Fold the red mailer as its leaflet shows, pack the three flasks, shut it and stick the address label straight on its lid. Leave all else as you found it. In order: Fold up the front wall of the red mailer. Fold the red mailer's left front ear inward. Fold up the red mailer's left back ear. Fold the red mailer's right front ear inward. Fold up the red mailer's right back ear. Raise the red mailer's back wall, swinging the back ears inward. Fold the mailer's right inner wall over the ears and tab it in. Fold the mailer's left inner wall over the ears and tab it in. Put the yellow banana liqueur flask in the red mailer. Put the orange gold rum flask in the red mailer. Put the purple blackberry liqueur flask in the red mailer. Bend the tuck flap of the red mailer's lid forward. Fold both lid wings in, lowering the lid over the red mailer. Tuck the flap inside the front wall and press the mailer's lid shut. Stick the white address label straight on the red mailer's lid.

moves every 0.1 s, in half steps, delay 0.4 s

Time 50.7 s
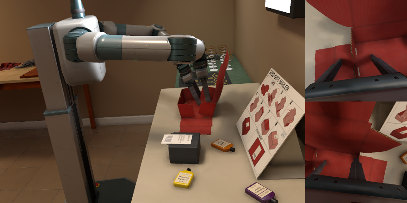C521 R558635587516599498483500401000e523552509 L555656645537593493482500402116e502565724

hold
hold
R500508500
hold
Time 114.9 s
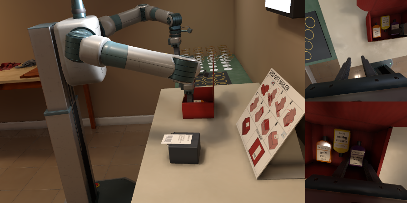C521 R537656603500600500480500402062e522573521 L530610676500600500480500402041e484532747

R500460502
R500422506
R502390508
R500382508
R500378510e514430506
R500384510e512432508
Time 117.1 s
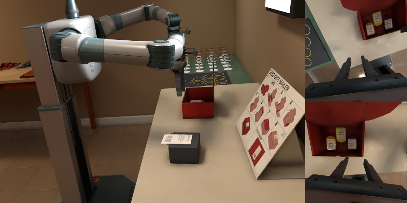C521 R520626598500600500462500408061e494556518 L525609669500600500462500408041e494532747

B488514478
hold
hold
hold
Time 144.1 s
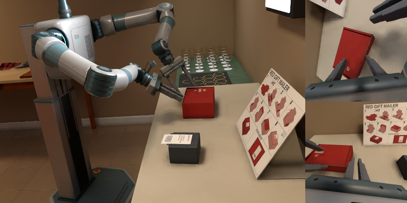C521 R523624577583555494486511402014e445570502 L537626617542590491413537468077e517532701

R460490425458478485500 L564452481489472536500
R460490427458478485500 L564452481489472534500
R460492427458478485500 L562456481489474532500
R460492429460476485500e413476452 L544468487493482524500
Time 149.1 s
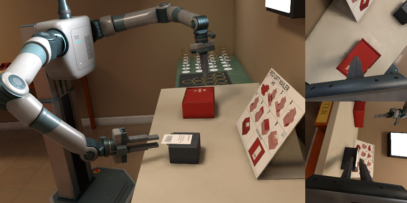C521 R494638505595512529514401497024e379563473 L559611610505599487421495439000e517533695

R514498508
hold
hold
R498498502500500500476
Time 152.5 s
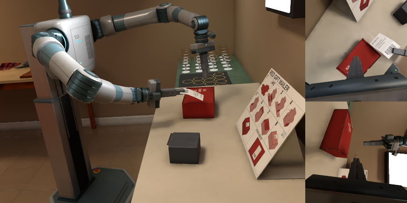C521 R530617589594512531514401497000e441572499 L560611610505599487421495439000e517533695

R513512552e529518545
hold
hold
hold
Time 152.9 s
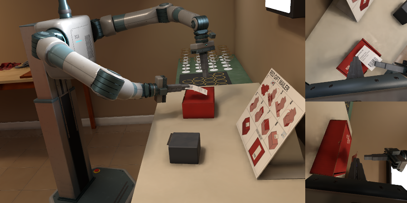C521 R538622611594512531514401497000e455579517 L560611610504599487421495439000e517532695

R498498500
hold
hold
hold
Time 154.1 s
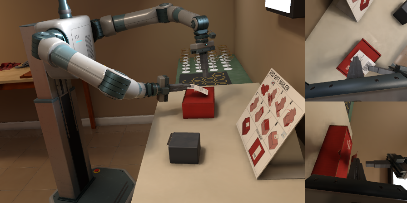C521 R539623614594512531514401497000e456580519 L560611610504599487421495439000e517533695

R510548494 L494612500e506564484
R506544496 L496612500e504560484
R500532498 L496594500500500500500
R498516500 L496572500
L496548500
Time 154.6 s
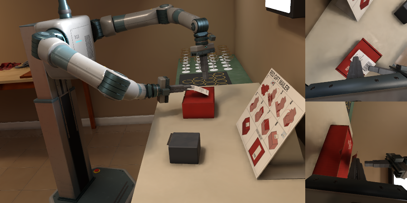C521 R540626614594513532514401497000e455582519 L559619610504599487421495439000e518538694

L498534500
L500518502
R498498502500500500514
hold
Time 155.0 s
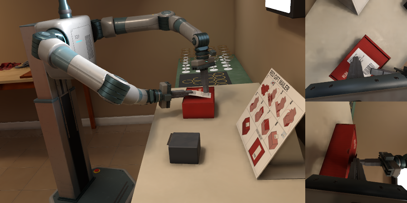C521 R541631613594512532514401497000e454585520 L559634610504599487421495439000e518545692

hold
hold
R494500500
R472498491
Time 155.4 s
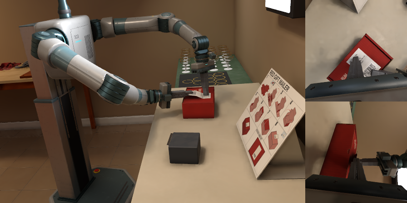C521 R541631613594513532514401498014e455585520 L559636610504599487421495439000e518546692

R444498481e475504471
R413494470e463502455 L498514502
R403484466e457500451 L496510502
R407464468e459490449 L490490504
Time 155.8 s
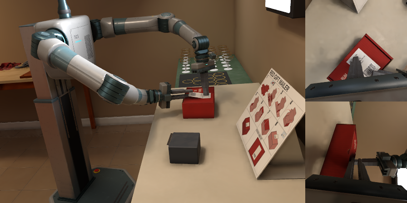C521 R541631613594512532514401498014e454586519 L559636610504599487421495439000e518546692

R421448474e467478453 L478470507
R448452483 L454468511
L434480514
L442510513
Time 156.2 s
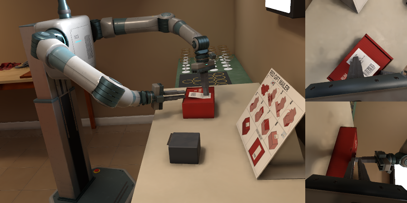C521 R527630609594513532514401498014e448585511 L559636610504599487421495439000e518546692

L466530509
L490532502
L498526500
hold
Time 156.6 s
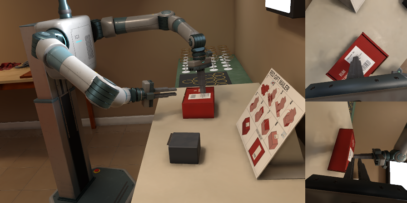C521 R519624606594513532514401498014e445583507 L552633612505599487421496439000e518543698

L498510500
L492488502e500490498
L480468504e498474510
L454468509e498474520
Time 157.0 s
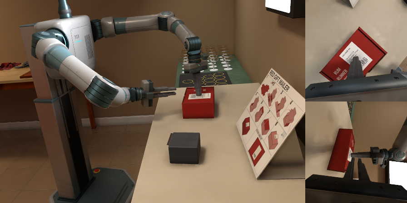C521 R519624606594513532514401498014e445583507 L550636612504599487421495439000e518545698

L432482514e499484524
R496494502 L442508513e498498518
L466530509
L490534502
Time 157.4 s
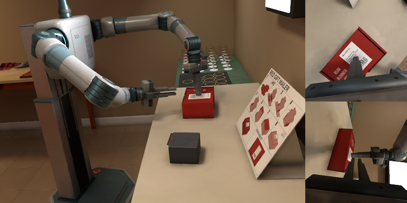C521 R519624606594513532514401497014e445583507 L548634612504599487421495439000e518542699

L500526500
hold
hold
hold
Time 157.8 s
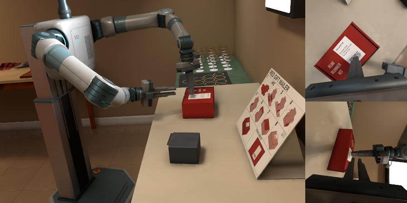C521 R519624606594513532514401498014e445583507 L540636614505599487421495439000e518542702

hold
hold
hold
hold
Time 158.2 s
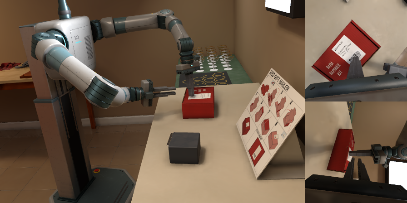C521 R519624606594512532514401498014e445583507 L540636614504599487421495439000e518542701

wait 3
R479476470500500500540 L498466508
R459450441500500500540e453460441 L496424520500500500540
R440430415500500498531e430440418 L493394548500500500540
R434426416 L486392578500500500540
R451444439 L485414608500500500520
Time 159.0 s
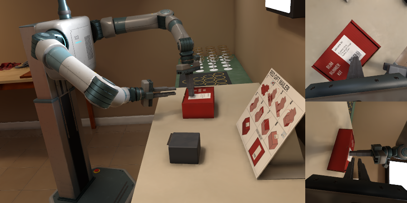C521 R519623605594513532514401498029e444583506 L540636615504599487421495439000e518542701

R473470469 L485434626e469468619
L487448636e461472625
L487452638e453476627
L483452638e447484625
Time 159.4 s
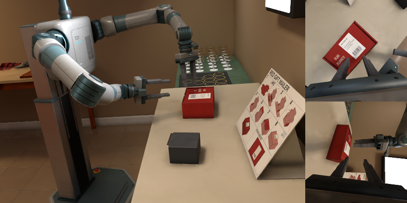C521 R509612592594512532514401497060e433573493 L539620625504599487421496439060e515533714

L481452636e441488621
L481450636e435494620
L483454628e435496608
L486466592
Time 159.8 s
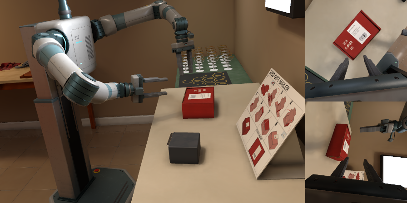C521 R509611591594512532514401498060e431572492 L537611648504599487421495438060e508529736

hold
L496494516
L498498502
L498498500500500500500
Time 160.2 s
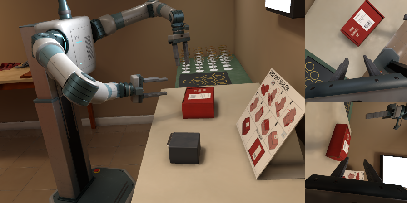C521 R508611591594512532513401498060e431572491 L535604669504599486421495438060e497528755

hold
hold
L498498500
hold
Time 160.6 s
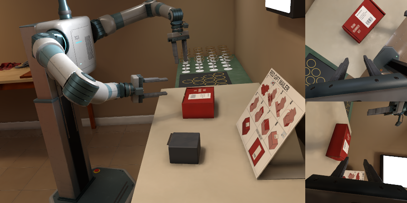C521 R509611590594512532513401497060e431573492 L535604671504599487421495439060e496528756

hold
hold
hold
L496498498
R496498500 L496498496
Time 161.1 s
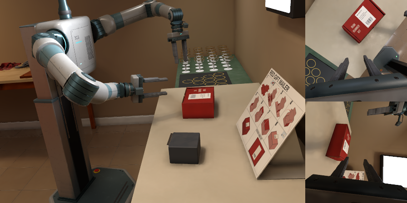C521 R508611591594512532513401498060e431573492 L535603671504599487421495439060e496528756

hold
L498498498
hold
hold
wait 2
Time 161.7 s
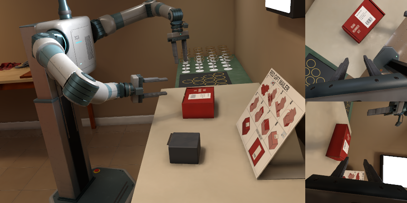C521 R508611591594512532513401498060e431573492 L534603670504599487421495439060e496528756

R498498498
hold
hold
hold
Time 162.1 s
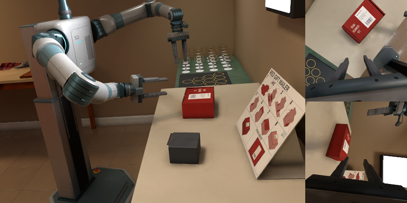C521 R508611591594512532513401498060e431573492 L535603670504599487421495439060e496528756

hold
hold
hold
hold
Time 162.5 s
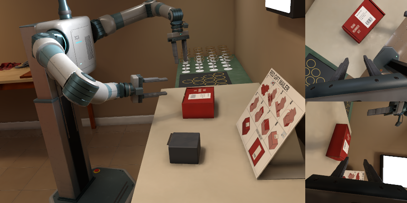C521 R508611590594512532513401498060e431573491 L535603670504599487421495439060e496528756

done
